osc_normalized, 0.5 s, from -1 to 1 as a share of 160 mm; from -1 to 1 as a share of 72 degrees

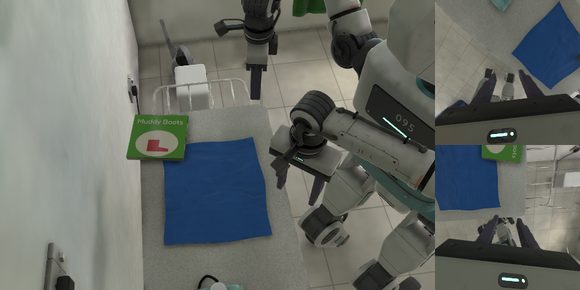R 285 -335 1055, -1 0 -100, -65 -76 1, 52. L 401 -41 1055, -1 0 -100, 36 -93 -1, 65. Camera 804 280 1914, -32 -49 -81, -82 58 -3

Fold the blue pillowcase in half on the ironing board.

[0.127, 0.103, -0.356, -0.003, -0.004, -0.531, 0.35, 0.176, -0.079, -0.353, -0.003, 0.000, 0.274, 0.34]
